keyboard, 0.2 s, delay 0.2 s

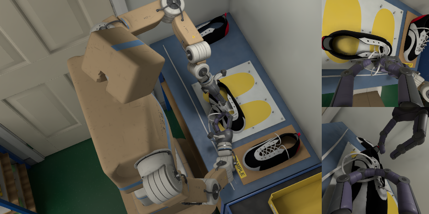R 73 1593 689, 0 -1 100, 68 -73 -1, 0, tips 0 -8 131, 0 4 131. L 66 1540 719, 36 91 -19, 51 -36 -78, 20, tips 0 19 146, 0 -18 147. Base. Camera 1660, -11 90 41, 99 12 0

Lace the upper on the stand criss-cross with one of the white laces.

L> x1
